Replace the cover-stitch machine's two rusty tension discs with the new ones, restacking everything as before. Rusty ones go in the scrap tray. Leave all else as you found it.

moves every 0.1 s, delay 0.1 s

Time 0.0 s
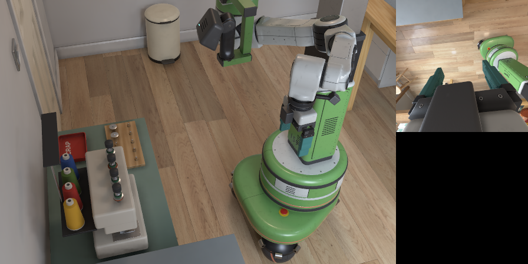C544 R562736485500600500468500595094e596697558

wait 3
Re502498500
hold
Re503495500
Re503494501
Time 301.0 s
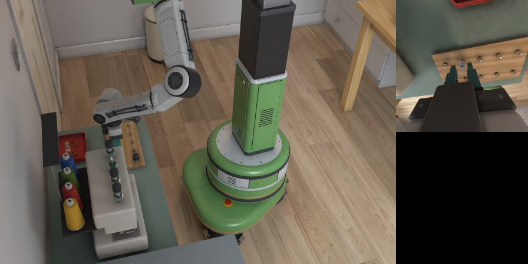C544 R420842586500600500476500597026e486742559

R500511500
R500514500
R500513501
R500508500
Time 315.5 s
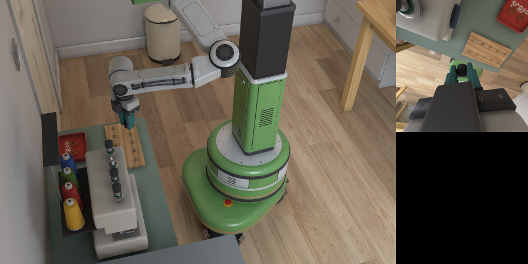C544 R437792563500600500427500568026e519722563

R498487488500494500500
R498485485500492500500
R497480479500490500500
R496478473500488500500
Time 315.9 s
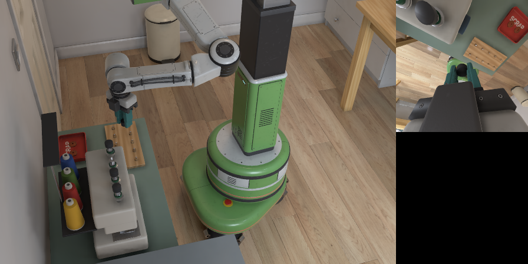C544 R436785557500600500419500559026e518720561

R496479469500487500500
R495481463500487500500
R494482456500487500500
R493487452500487500500
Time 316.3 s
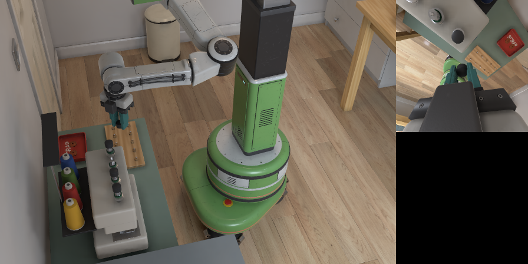C544 R434776544500600500410500543026e515716557

R493492452499488500500
R495497459499490500500
R496499469499492500500
R497501480499493500500e492495494
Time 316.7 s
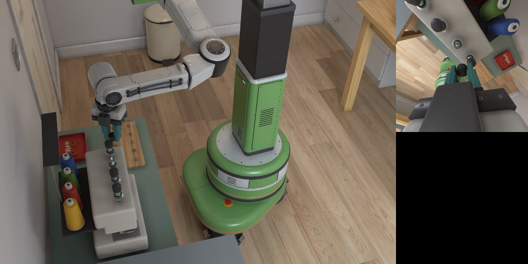C544 R431772524500600500404500527026e508714552

R498503486499493500500e494498496
R499510489500494500500e495504499
R499517490500494500500
R499518494500495500500
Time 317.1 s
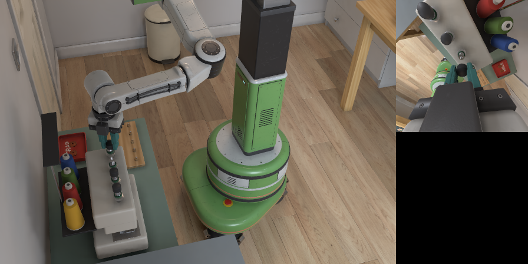C544 R430774517500600500401500517026e505714551

R499515498500496500500
R500508500
hold
hold
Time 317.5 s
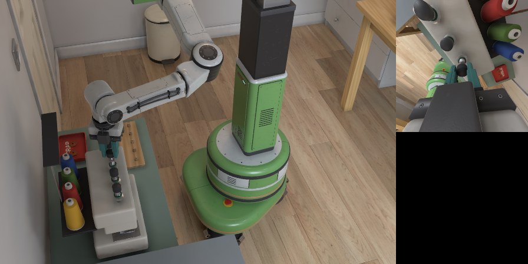C544 R429780516500600500401500511026e504717551

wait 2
R500502501
R500504501
R500506501
R500507500
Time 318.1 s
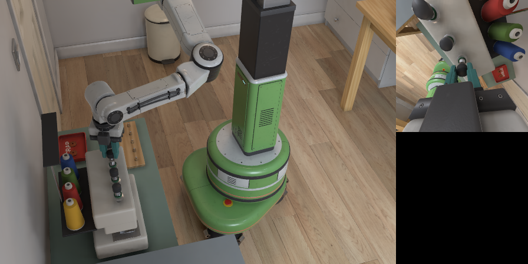C544 R429781516500600500401500511026e504718551

R500507500
R500507500
hold
R500501500
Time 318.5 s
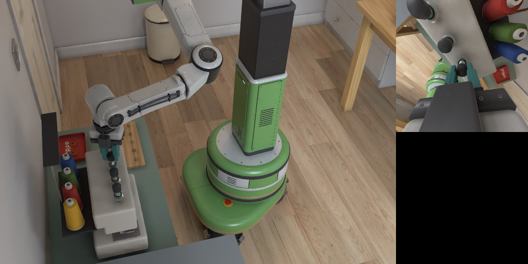C544 R429784516500600500401500511026e503719552

R500501500
hold
R500501500500502500500
R500501500500514500500
R500501500500529500500e501492497
R500501500500543500500
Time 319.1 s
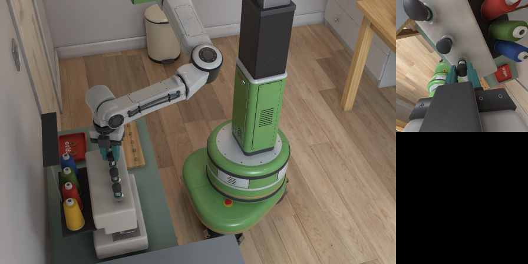C544 R429784516500600500402500519026e503719552

R500501500500552500500e501487495
R500501500500556500500
R500501500500557500500
R500501500500556500500e500488496
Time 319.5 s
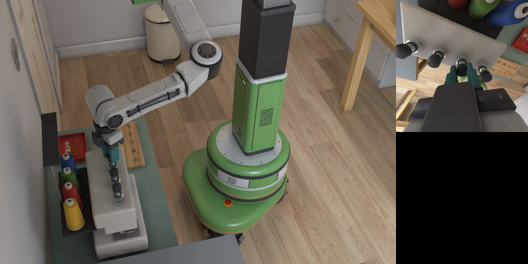C544 R429784516500600500437500578026e504714550

R500501500500556500500
R500501500500556500500
R500501500500556500500e499490497
R500501500500556500500
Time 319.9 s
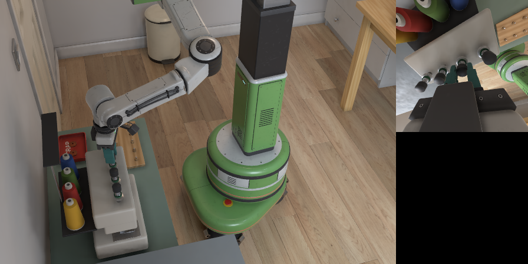C544 R429784516500600500515500599026e503710548

R500501500500556500500
R500501500500556500500e499492497
R500501500500556500500
R500502500500556500500
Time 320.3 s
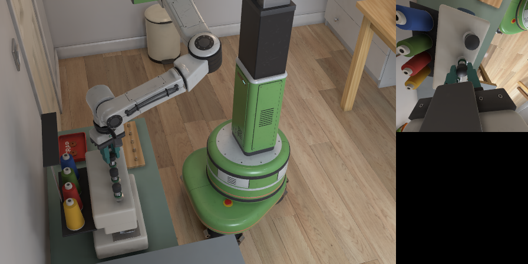C544 R429784516500600500582500557026e503706547

R500502500500556500500e497492497
R500502500500556500500
R500502500500554499500
R500502500500548499500
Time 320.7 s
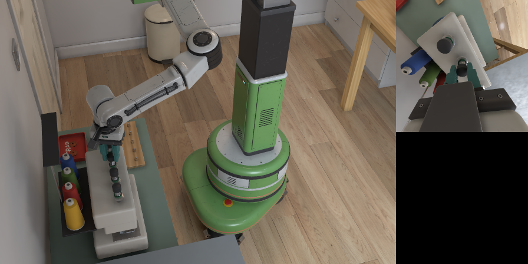C544 R429784516500600500598500478026e503703546

R500502500500538500500e498495498
R500502500500522500500
R500502500500508499500
hold
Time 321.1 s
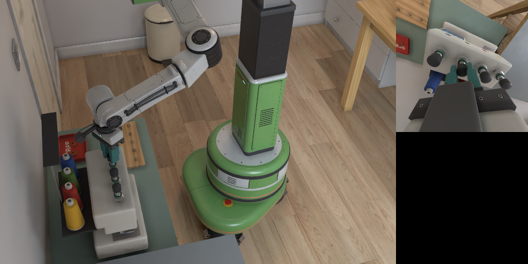C544 R429784516500600500572500431026e502701546

hold
R500502500500500500510
R500502500500500500508
hold
hold
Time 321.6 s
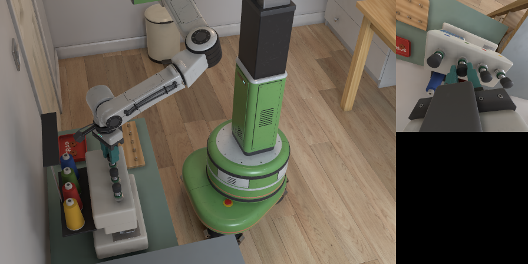C544 R429784516500600500570500429027e502701546

hold
hold
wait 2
R500499500500485500500
R500499500500469500500
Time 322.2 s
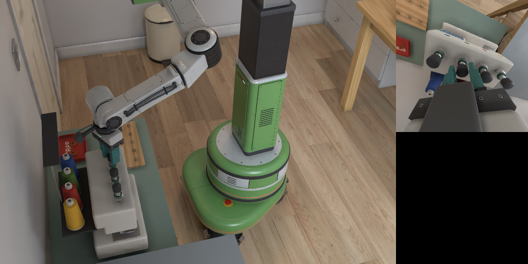C544 R429785516500600500571500429034e502701546

R501499500500457500500
R500500500499450500500e501503501
R500500501500447500500
R500499501500446500500
